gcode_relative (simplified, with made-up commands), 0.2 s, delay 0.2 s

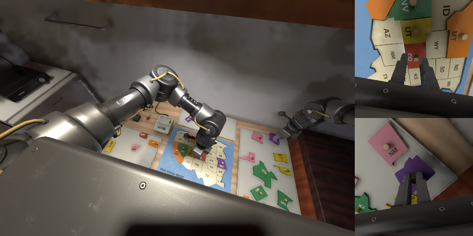R 566 -473 74, 0 0 -100, 75 -66 0, 10. L 351 -41 74, 0 0 -100, 93 -38 0, 24. Base. Camera 118 18 728, 53 15 -83, 27 -96 0

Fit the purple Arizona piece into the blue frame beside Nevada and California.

T1 G91 G1 X-24.7 Y44.1 Z0.4 A0.0 B0.0 C0.0 S0.3
T2 G91 G1 X-8.6 Y49.5 Z0.3 A0.2 B-0.3 C-4.0 S24.1
